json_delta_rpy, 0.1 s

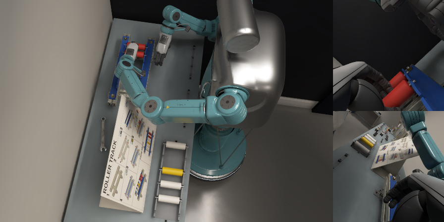R 351 -124 913, 4 14 -99, 27 95 14, 39, tips 15 19 124, 21 73 125, 4 74 125. L 491 -153 885, 2 -42 -91, -1 91 -42, 24, tips 14 -27 124, 21 -66 125, 4 -67 125. Base. Camera 259 813 2365, 2 -42 -91, -99 -14 4

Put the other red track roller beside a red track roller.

{"left": {"grip": 0.29, "thumb": {"thumb_x": 0.2, "thumb_y": 6.0, "thumb_z": 1.1}, "index": {"index_x": 0.2, "index_y": -4.8, "index_z": 0.7}, "middle": {"middle_x": 0.0, "middle_y": -3.6, "middle_z": 0.6}}}
